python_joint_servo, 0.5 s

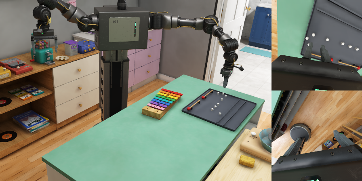R joints -1 128 1 117 -70 33 124, 349 -528 1147, 0 0 -100, 0 -100 0, 110. L joints 100 64 -126 68 -65 13 -41, 482 639 882, 1 1 -100, 68 -73 0, 27. Torso joints 749. Base. Camera 1994 -528 1688, -85 29 -44, 30 95 5
right.servo_j([-0.020, 2.241, 0.019, 2.043, -1.219, 0.583, 2.164])
right.gripper.move(0.110)
left.servo_j([1.745, 1.115, -2.198, 1.191, -1.142, 0.231, -0.717])
left.gripper.move(0.027)
torso.move(0.749)
base.move(0.000, 0.000, 0.000)

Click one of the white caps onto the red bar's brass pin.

right.servo_j([-0.021, 2.238, 0.018, 2.045, -1.218, 0.580, 2.165])
left.servo_j([1.550, 1.073, -2.109, 0.990, -1.086, 0.284, -0.830])
torso.move(0.751)
